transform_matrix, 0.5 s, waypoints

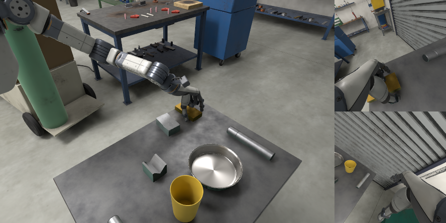R 530 18 386, 0 0 -100, 100 0 0, 96, tips 15 -12 123, 21 106 124, 4 106 125, -13 107 122, -28 104 102. L 459 553 15, 33 1 -94, 0 -100 -1, 47, tips 15 -5 125, 15 -89 126, 6 -43 74, -10 -41 66, -21 -39 60. Camera 854 76 529, -58 50 -64, 66 75 -1
right matrix: 0.000 1.000 0.000 0.530 1.000 0.000 0.000 0.018 0.000 0.000 -1.000 0.386; gripper: 0.096; thumb: 0.015 -0.012 0.123; index: 0.021 0.106 0.124; middle: 0.004 0.106 0.125; ring: -0.013 0.107 0.122; little: -0.028 0.104 0.102
left matrix: 0.943 0.005 0.334 0.459 0.001 -1.000 0.011 0.553 0.334 -0.010 -0.943 0.015; gripper: 0.047; thumb: 0.015 -0.005 0.125; index: 0.015 -0.089 0.126; middle: 0.006 -0.043 0.074; ring: -0.010 -0.041 0.066; little: -0.021 -0.039 0.060

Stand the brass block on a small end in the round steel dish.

right matrix: 0.000 1.000 0.000 0.531 1.000 0.000 0.000 0.018 0.000 0.000 -1.000 0.386
left matrix: 0.943 0.005 0.333 0.459 0.001 -1.000 0.012 0.553 0.333 -0.011 -0.943 0.015; gripper: 0.016; thumb: 0.015 -0.021 0.125; index: 0.016 -0.069 0.126
